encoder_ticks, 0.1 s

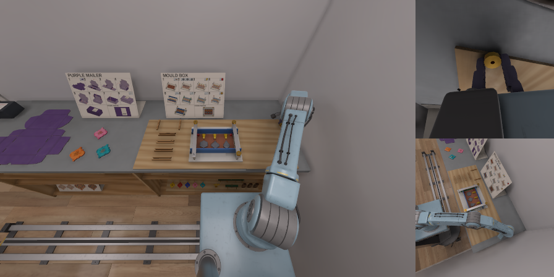R joints 23 72 -14 53 -2 67 11, 664 -323 26, 0 0 -100, -90 -43 0, 26. Torso joints 523. Base. Head 0 54. Camera 13 184 741, 59 0 -81, 0 -100 0
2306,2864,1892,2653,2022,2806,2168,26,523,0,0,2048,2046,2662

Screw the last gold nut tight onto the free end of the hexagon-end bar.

2306,2849,1894,2660,2014,2815,2151,16,523,0,0,2048,2046,2662
